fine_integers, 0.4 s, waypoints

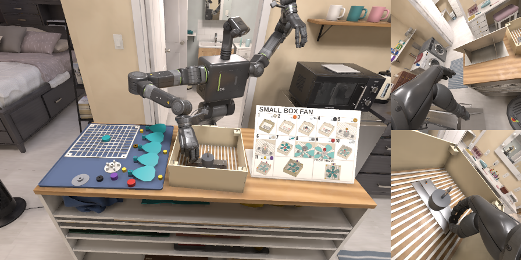R 479 -398 37, -1 0 -100, 100 -8 -1, 18, tips 15 31 124, 25 64 125, 6 64 125, -10 42 58, -21 41 53. L 262 239 442, 0 0 -100, -100 0 0, 96, tips 15 12 123, 21 -106 124, 4 -106 125, -13 -107 122, -28 -104 102. Base. Camera 1128 -680 640, -76 35 -55, 40 92 3
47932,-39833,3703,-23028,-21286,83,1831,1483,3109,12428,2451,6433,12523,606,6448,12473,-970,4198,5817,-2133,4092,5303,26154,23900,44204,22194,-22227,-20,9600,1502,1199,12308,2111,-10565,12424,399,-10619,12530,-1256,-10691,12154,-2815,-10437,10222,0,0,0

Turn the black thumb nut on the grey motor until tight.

48003,-39838,3699,-29825,-9859,91,331,1587,3773,12250,2369,6047,12425,565,6106,12322,-978,4229,5748,-2112,4090,5267,26180,23904,44197,22197,-22230,-29,9600,1500,1198,12309,2112,-10565,12424,399,-10619,12530,-1256,-10691,12154,-2815,-10437,10222,1,1,-1
